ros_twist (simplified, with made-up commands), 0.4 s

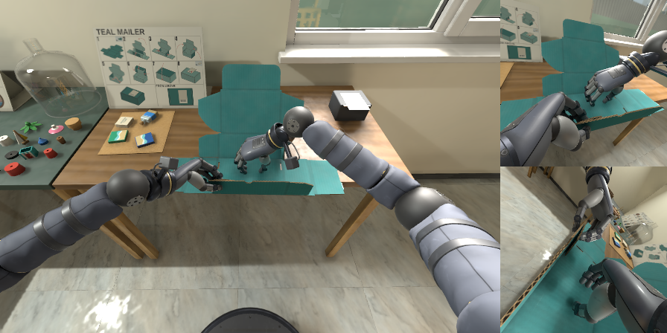R 553 -9 798, 15 1 -99, 3 100 1, 35, tips 15 21 124, 21 71 125, 4 72 125, -13 73 122, -27 75 109. L 467 83 838, -2 -72 -70, -100 3 0, 6, tips 15 -39 121, 20 -57 123, 5 -62 123, -12 -62 122, -28 -64 109. Base. Head 0 49. Camera 126 0 1300, 66 0 -75, 0 -100 0

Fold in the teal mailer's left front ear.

right_twist: {linear: {x: 0.000, y: 0.000, z: 0.000}, angular: {x: 0.00, y: 0.00, z: 0.00}}
right_gripper: {position: 0.040}
right_thumb: {thumb_x: 0.000, thumb_y: 0.000, thumb_z: 0.000}
right_index: {index_x: 0.000, index_y: 0.003, index_z: 0.002}
right_middle: {middle_x: 0.000, middle_y: 0.000, middle_z: 0.000}
right_ring: {ring_x: 0.000, ring_y: 0.000, ring_z: 0.000}
right_little: {little_x: 0.000, little_y: 0.000, little_z: 0.000}
left_twist: {linear: {x: 0.006, y: -0.009, z: 0.000}, angular: {x: 0.00, y: 0.00, z: 0.00}}
left_gripper: {position: 0.000}
left_thumb: {thumb_x: 0.003, thumb_y: -0.026, thumb_z: -0.011}
left_index: {index_x: -0.001, index_y: 0.019, index_z: -0.007}
left_middle: {middle_x: 0.000, middle_y: 0.013, middle_z: -0.002}
left_ring: {ring_x: 0.000, ring_y: 0.007, ring_z: 0.000}
left_little: {little_x: 0.002, little_y: 0.007, little_z: 0.000}
cmd_vel: {linear: {x: 0.000, y: 0.000}, angular: {z: 0.000}}
head: {pan: 0.00, tilt: 0.00}
